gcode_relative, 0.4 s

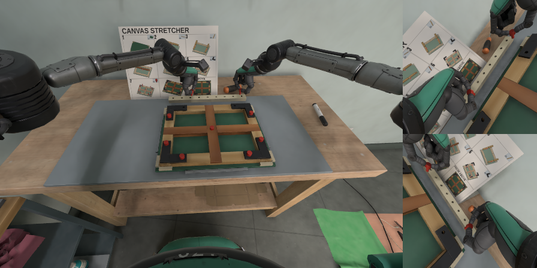R 662 -203 86, 0 0 -100, 90 43 0, 3, tips 18 33 106, 18 59 108, 7 43 65, -9 41 58, -21 40 53. L 662 6 87, 0 -1 -100, -91 42 -1, 3, tips 18 -33 106, 18 -59 108, 7 -44 65, -9 -40 58, -21 -39 53. Base. Head -3 46. Camera 113 -5 465, 64 -4 -76, -5 -100 0

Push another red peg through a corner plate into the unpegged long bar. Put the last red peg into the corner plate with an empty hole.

T1 G91 G1 X-38.8 Y22.7 Z-13.5 A0.0 B0.0 C0.0 S0.3
T1 M100 (middle) 0.0 0.5 -1.6
T1 M100 (ring) -0.9 0.6 -0.7
T1 M100 (little) -0.2 0.6 -0.9
T2 G91 G1 X-39.3 Y30.0 Z-14.3 A0.0 B0.0 C0.0 S0.4
T2 M100 (middle) 0.0 -1.0 -1.5
T2 M100 (ring) -0.9 -0.7 -0.7
T2 M100 (little) -0.4 -0.9 -0.9
